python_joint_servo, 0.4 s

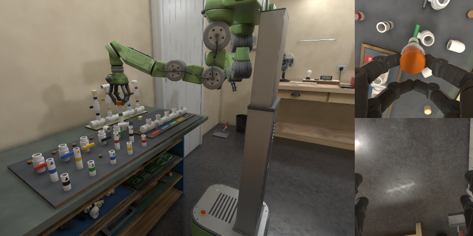R joints 62 -24 87 54 109 160 56, 261 -542 164, 0 -1 -100, 99 -16 0, 126, tips 18 -74 147, 18 74 147, -18 74 147, -18 -74 147. L joints 23 3 86 25 63 -152 -125, 512 385 209, 0 0 -100, 97 26 0, 23, tips 18 18 146, 18 -21 146, -18 -6 142, -18 6 142. Torso joints 717. Base. Camera -234 993 417, 52 -79 -31, -84 -54 -2
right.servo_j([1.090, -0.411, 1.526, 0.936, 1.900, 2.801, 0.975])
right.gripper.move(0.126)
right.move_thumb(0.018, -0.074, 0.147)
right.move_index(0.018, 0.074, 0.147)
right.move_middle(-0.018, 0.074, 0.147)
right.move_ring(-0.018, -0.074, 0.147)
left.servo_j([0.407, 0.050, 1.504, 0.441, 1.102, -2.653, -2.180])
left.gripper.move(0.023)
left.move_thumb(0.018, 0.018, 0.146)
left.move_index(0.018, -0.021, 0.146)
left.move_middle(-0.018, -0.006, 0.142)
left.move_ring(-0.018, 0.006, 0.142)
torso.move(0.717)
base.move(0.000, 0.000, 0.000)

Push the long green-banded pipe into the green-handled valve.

right.servo_j([1.089, -0.410, 1.525, 0.936, 1.900, 2.801, 0.976])
left.servo_j([0.397, 0.222, 1.324, 0.415, 1.053, -2.595, -2.217])
left.gripper.move(0.007)
left.move_thumb(0.018, 0.000, 0.139)
left.move_index(0.018, 0.005, 0.135)
left.move_middle(-0.018, 0.004, 0.137)
left.move_ring(-0.018, -0.005, 0.137)
